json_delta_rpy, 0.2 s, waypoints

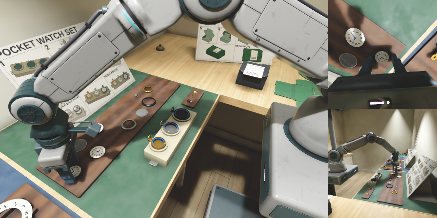R 626 311 29, 0 1 -100, -56 83 1, 48. Base. Camera 301 467 468, 31 -71 -64, -91 -41 2

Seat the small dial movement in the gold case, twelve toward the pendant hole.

{"arm": {"position": {"x": -0.2, "y": 0.0, "z": -1.1}, "rotation": {"roll": 0.0, "pitch": -0.1, "yaw": -0.5}}, "base": {"forward": -0.3, "left": 0.0, "turn_left": 0.0}}
